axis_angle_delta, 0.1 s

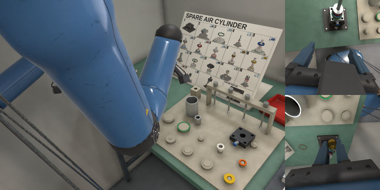R 458 10 944, -1 30 -95, -100 -3 0, 22. L 353 203 955, 46 -19 -86, -39 -92 0, 94. Base. Camera -8 -416 1431, 53 58 -61, 64 -75 -15

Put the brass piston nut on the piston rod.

right position: 0.4 1.8 1.5; rotation: -0.14 -0.03 0.99 19.2; gripper: 1.5
left position: 0.0 0.0 0.0
base: 0.0 0.0 0.0
